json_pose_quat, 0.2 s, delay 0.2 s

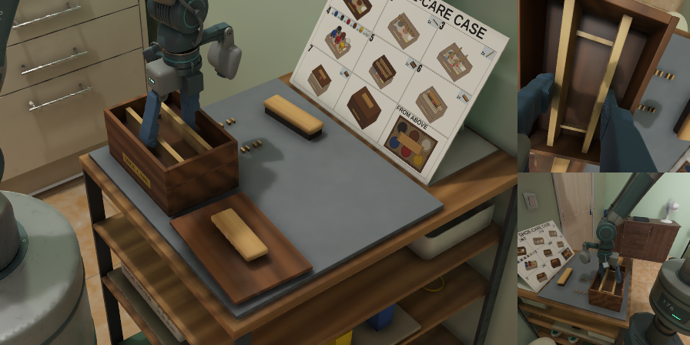R 391 -279 96, 0 0 -100, 63 -78 0, 68. Base. Camera -856 -491 1035, 77 5 -64, 7 -100 0
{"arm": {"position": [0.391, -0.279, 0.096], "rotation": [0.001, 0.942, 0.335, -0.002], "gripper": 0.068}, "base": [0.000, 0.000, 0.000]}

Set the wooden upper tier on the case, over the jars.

{"arm": {"position": [0.392, -0.279, 0.095], "rotation": [0.000, 0.942, 0.335, -0.001], "gripper": 0.083}}
